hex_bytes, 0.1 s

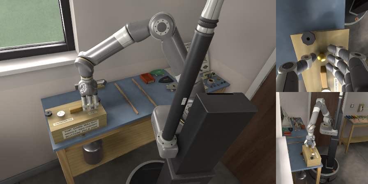R -206 725 737, 0 100 0, 37 0 -93, 30, tips 0 -28 176, 30 24 177, 0 25 178, -30 23 177. Base. Camera 866, 7 63 77, 99 -11 0

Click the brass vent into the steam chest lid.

800800800800800800C8D800800800800800800800800800800800800800800800
